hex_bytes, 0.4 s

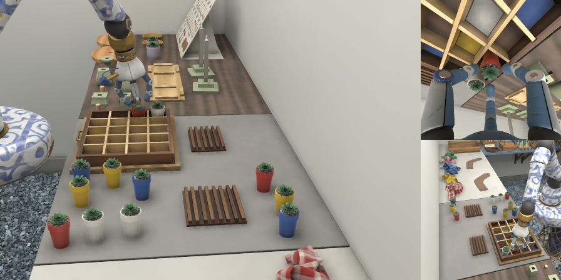R -209 555 1394, 16 97 16, -25 -11 96, 47, tips 0 -32 146, 27 16 146, -27 15 147. Base. Camera 639, 1 44 90, 100 -2 0

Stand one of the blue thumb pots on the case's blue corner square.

7C88206C5800800800A668007EC80280C80E8007E9807800800800800
